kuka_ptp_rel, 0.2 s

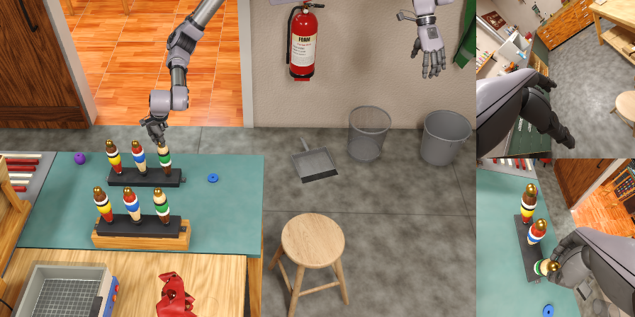R joints 5 46 83 35 -105 147, 364 -610 218, 28 13 -95, -84 -44 -31, 21, tips 14 28 124, 22 63 124, 5 65 125, -12 43 55, -28 40 50. L joints 4 74 125 -122 71 -144, 418 341 434, 0 0 -100, -100 0 0, 96, tips 15 12 123, 26 -105 124, 5 -106 125, -16 -106 122, -40 -102 103. Torso joints 801. Base. Camera 1669 -508 1482, -67 10 -73, 19 98 -5

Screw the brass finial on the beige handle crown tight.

R: PTP_REL {A1 0.14, A2 0.07, A3 -0.04, A4 -0.01, A5 0.06, A6 -1.45}
R: GRIP(6.1)
R: SET_thumb({thumb_x -1.2, thumb_y -9.9, thumb_z 3.6})
R: SET_index({index_x 0.9, index_y 3.3, index_z 1.3})
R: SET_middle({middle_x 0.0, middle_y 4.7, middle_z 2.1})
L: PTP_REL {A1 0.06, A2 -0.05, A3 -0.03, A4 0.00, A5 0.04, A6 -0.05}
